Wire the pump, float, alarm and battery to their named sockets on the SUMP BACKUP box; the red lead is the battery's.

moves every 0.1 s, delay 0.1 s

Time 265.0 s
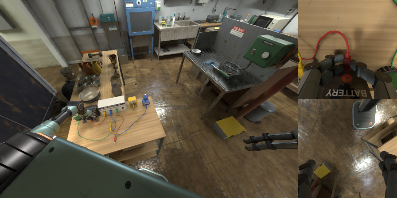C550 R600580269500600500405500532126t500425646i512574647m488574647e625507195 L379687358496599514403500476008t500512644i512486646m488487646e387597277

L498499507501499500500
L498499507
L497499508
L497499508
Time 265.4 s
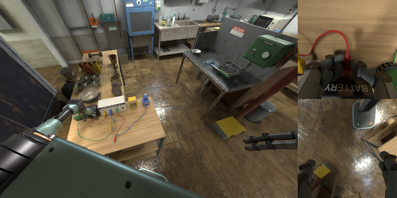C550 R600580269500600500405500532126t500425646i512574647m488574647e625507195 L378687362496599515403500475008t500512644i512486646m488487646e390599280

L497498509
L496498511
L495499513
L494499516
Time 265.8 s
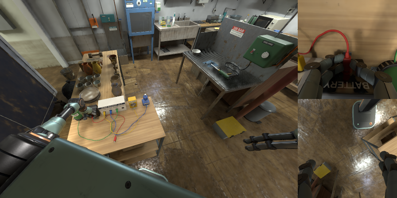C550 R600580269500600500405500532126t500425646i512574647m488574647e625507196 L377687365497599514403500475008t500512644i512486646m488487646e392600285

L495499514
Lt500462471i500534480m500535479
hold
hold
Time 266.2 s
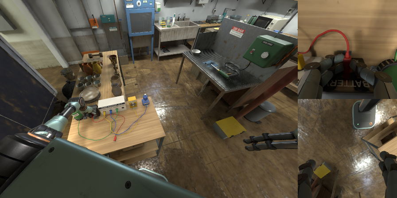C550 R600580270500600500405500532126t500425646i512574647m488574647e624507197 L377687366497599513403500475008t500512644i512486646m488487646e393601287

L497498507502500501500
L499498501
L500499499
L501499497
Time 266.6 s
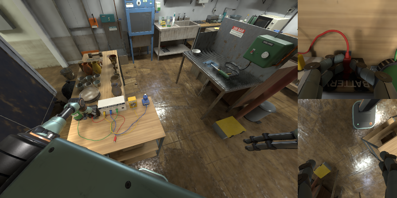C550 R600580269500600500405500532126t500425646i512574647m488574647e625507195 L377687364496599514403500475008t500512644i512486646m488487646e392600282

hold
hold
Lt500469481i500526487m500527486
L500499499t500489495i500510497m500510497
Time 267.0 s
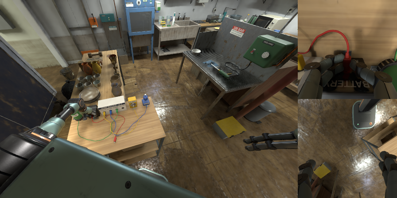C550 R600580269500600500405500532126t500425646i512574647m488574647e625507195 L378687363496599515403500475008t500512644i512486646m488487646e391599282

Lt500501500i500499500m500499500
Lt500502500i500498500m500498500
L500499499t500502500i500497500m500497500
Lt500503500i500496500m500497500
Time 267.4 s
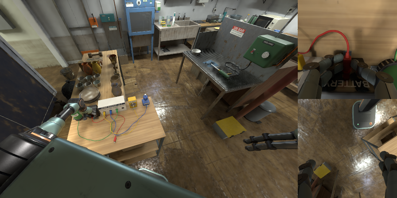C550 R600580269500600500405500532126t500425646i512574647m488574647e625507195 L378687363496599515403500475014t500515644i512483647m488484647e391600282

Lt500508501i500494500m500492500
L500497498t500508501m500494500
L503488490
L508478481500498500500i500498500
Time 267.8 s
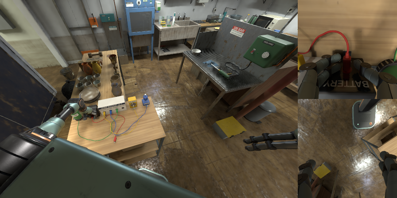C550 R600580269500600500405500532126t500425646i512574647m488574647e625507195 L378685362496599515403500475027t500523645i512478647m488478647e389598279

L516477474500490500500
L524482472500481499500
L527490474500473499500
L527496479500467499500
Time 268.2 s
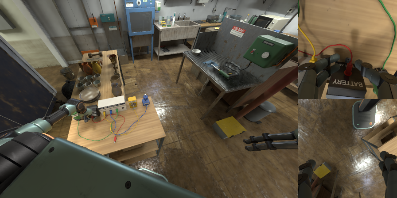C550 R600580269500600500405500532126t500425646i512574647m488574647e625507195 L387678351492599514413500451029t500524645i512477647m488477647e379587272

L525499483499464499500
L523501485499464500500
L521502486500464500500
L520501486500465500500
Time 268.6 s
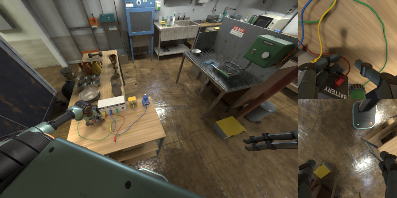C550 R600580269500600500405500532126t500425646i512574647m488574647e625507195 L397678344487599507450500414029t500524645i512477647m488477647e382593269

L520500485500464499500
L520501486500465499500
L519501487500465500500
L519501488500465500500
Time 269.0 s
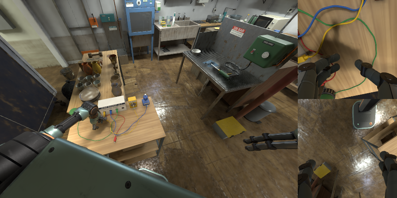C550 R600580269500600500405500532126t500425646i512574647m488574647e625507195 L407679338485599499507500400029t500524645i512477647m488477647e387600267

L518501487500464500500
L519501486500464500500
L519501486500464500500
L518501486500465500500
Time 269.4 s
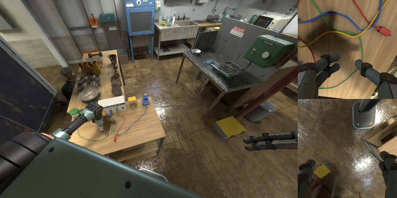C550 R600580269500600500405500532126t500425646i512574647m488574647e625507195 L414680333487599492552500414029t500524645i512477647m488477647e392605265

L519501486500465500500
L520502486500464500500
L520503486500465500500
L522504484501464500500
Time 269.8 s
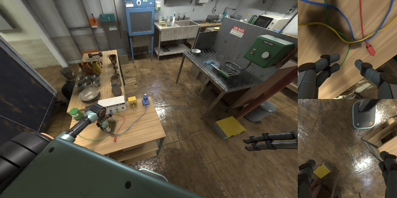C550 R600580269500600500405500532126t500425646i512574647m488574647e625507195 L423681327493599487588500453029t500524645i512477647m488477647e396609263

L522508483501464500500
L522512483500465500500
L521517485500472500500
L517519487500480500500
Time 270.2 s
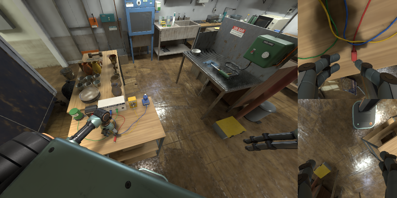C550 R600580269500600500405500532126t500425646i512574647m488574647e625507195 L433686320499599486600501500029t500524645i512477647m488477647e402614257

L510513492500489500500
hold
hold
hold
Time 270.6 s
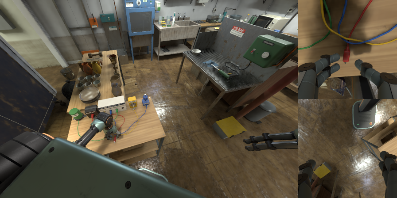C550 R600580269500600500405500532126t500425646i512574647m488574647e625507195 L435690318501599485600501509029t500524645i512477647m488477647e405616255

hold
hold
L498508499501505499500
L498517499501510499500
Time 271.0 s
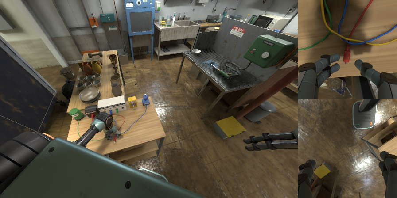C550 R600580269500600500405500532126t500425646i512574647m488574647e625507195 L435692319501599486600500504029t500524645i512477647m488477647e405617255

L498517499
L499512499501503500500
L499506499
L500502498500500500500
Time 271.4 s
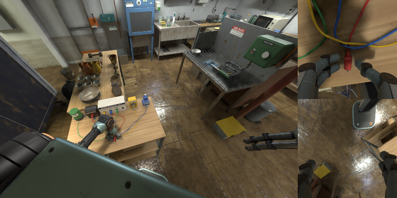C550 R600580269500600500405500532126t500425646i512574647m488574647e625507195 L434697318500599487600500499029t500524645i512477647m488477647e408618254

L500500499
hold
Lt500497500i500504500m500505500
Lt500496500i500505500m500506500
L500500499t500496500i500505500m500506500
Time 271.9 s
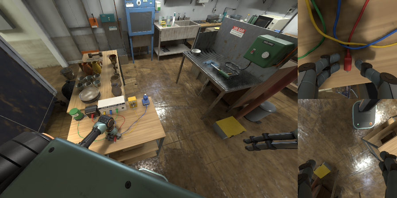C550 R600580269500600500405500532126t500425646i512574647m488574647e625507195 L435697319500599486600500500026t500523645i512479647m488479647e409618254

Lt500496500i500505500m500506499
Lt500496500i500505500m500506499
Lt500496500i500505500m500506500
Lt500496500i500505500m500505500
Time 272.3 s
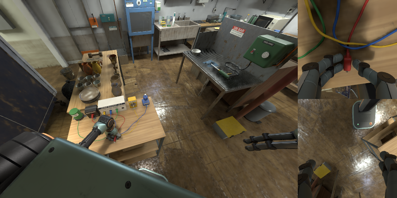C550 R600580269500600500405500532126t500425646i512574647m488574647e625507195 L435697318500599487600500500015t500518645i512484647m488486646e409619254

Lt500501500i500505500m500499500
Lt500492497i500506497m500507497
Lt500475487i500519491m500520490
Lt500461474i500529483m500531482
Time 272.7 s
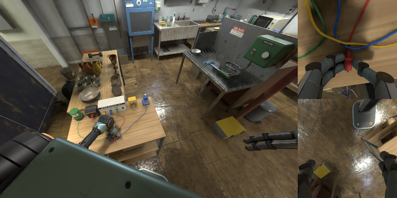C550 R600580269500600500405500532126t500425646i512574647m488574647e625507195 L435697318500599487600500500012t500517645i512488646m488488646e409619254

Lt500459470i500532481m500534480
L500491502500501500500t500461471
L501477505500503500500t500462472i500533480
L502468509500513500500t500462473m500534479
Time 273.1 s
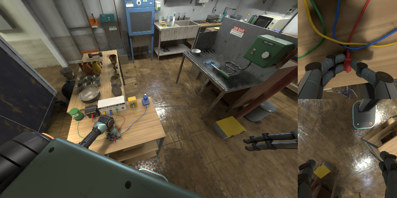C550 R600580269500600500405500532126t500425646i512574647m488574647e625507195 L435695319500599486600500499008t500514643i512488646m488488646e407618255

L502468512500526500500m500535479
L503473515500533500500
L504478518500536500500
L506484520500537500500
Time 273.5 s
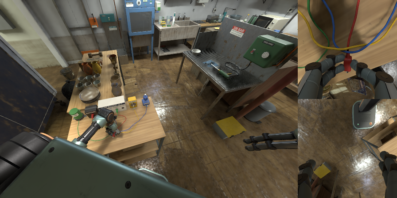C550 R600580269500600500405500532126t500425646i512574647m488574647e625507195 L436681326494599488589500454008t500514643i512488646m488488646e408618261

L505490521500536500500
L505494521500535500500
L505497521501536500500
L504499520501537500500
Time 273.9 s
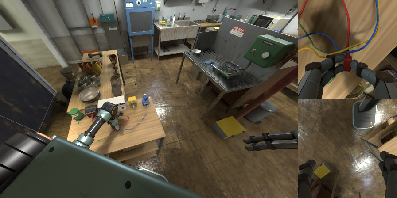C550 R600580269500600500405500532126t500425646i512574647m488574647e625507195 L438678335489599492558500419008t500514643i512488646m488488646e416621266

L504499520500536501500
L504499520500536501500
L505499521501537500500
L505499520501536500500
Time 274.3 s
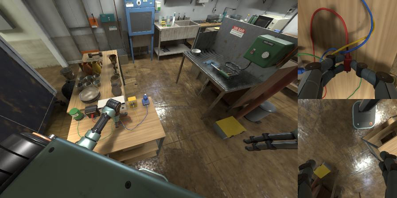C550 R600580269500600500405500532126t500425646i512574647m488574647e625507195 L440678344486599499508500400008t500514643i512488646m488488646e422623270

L504499521500537500500
L504499521500537500500
L504499522501537500500
L504499522501536500500
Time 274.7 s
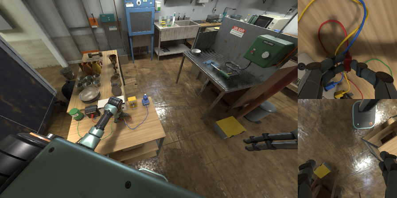C550 R600580269500600500405500532126t500425646i512574647m488574647e625507195 L442678354488599507455501411008t500514643i512488646m488488646e425623275

L504501523500537500500
L504503525500536500500
L504506528501537500500
L502512526501531500500
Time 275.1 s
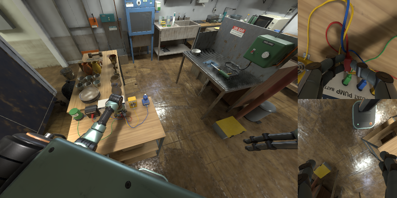C550 R600580269500600500405500532126t500425646i512574647m488574647e625507195 L445679365493599512415501447008t500514643i512488646m488488646e427621282

L499519522500521500500
L498516514500512500500
L498506505
L499500500
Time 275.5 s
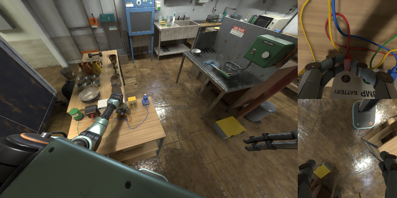C550 R600580269500600500405500532126t500425646i512574647m488574647e625507194 L445686373497599513404501473008t500514643i512488646m488488646e430620287

hold
hold
hold
hold
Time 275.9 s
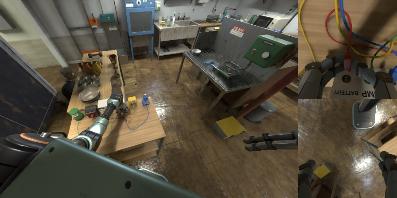C550 R600580269500600500405500532126t500425646i512574647m488574647e625507195 L445686373497599514404501473008t500514643i512488646m488488646e430620288

L498501505498499500500
L496502510496498499500
L496501511496498499500
L496500509
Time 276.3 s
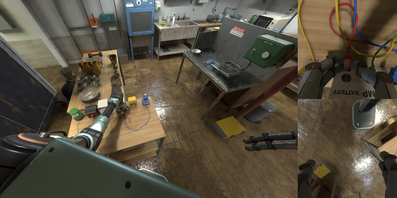C550 R600580269500600500405500532126t500425646i512574647m488574647e625507195 L444687376497599510404500471008t500514643i512488646m488488646e432617294

L497499509499499500500
L497499509
L497499508
L497499508
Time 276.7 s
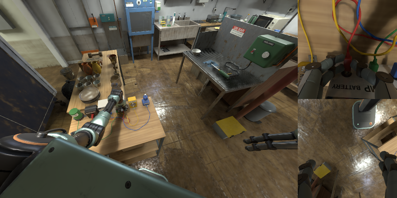C550 R600580269500600500405500532126t500425646i512574647m488574647e625507195 L443687380498600508405500470008t500513643i512488646m488488646e434615298

L495499510
L494499514
L493500516
L493500518
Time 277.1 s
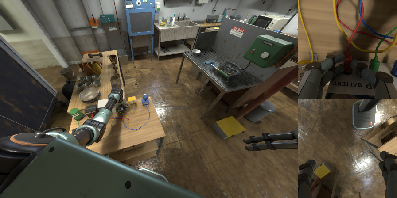C550 R600580270500600500405500532126t500425646i512574647m488574647e624507197 L442687383498600507405500470008t500514643i512488646m488488646e434613304

L494500515
L494499515
hold
hold
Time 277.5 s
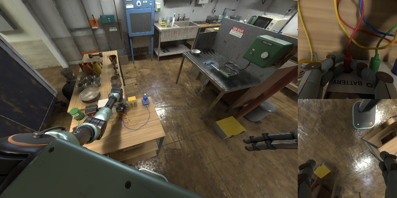C550 R600580270500600500405500532126t500425646i512574647m488574647e624506197 L442687385498600506405500470008t500514643i512488646m488488646e434612305

L496499508
L498499501
L499499498
L499499497
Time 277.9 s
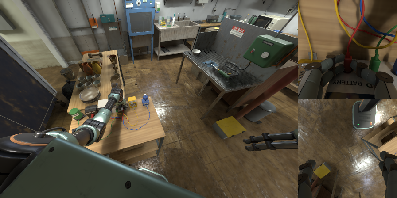C550 R600580269500600500405500532126t500425646i512574647m488574647e625506195 L442687382497600508405500470008t500514643i512488646m488488646e434614299

L499499497
hold
hold
hold
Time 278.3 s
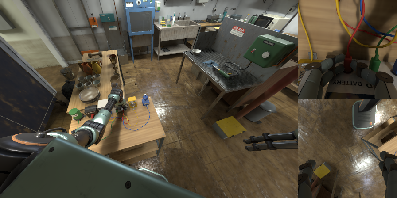C550 R600580269500600500405500532126t500425646i512574647m488574647e625507194 L442687381497600509405500470008t500514643i512488646m488488646e433615298

Lt500469481i500526486m500527486
L499499498t500489495i500509496m500510496
Lt500501500i500499500m500499500
Lt500502500i500498500m500498500
Lt500503500i500498500m500498500
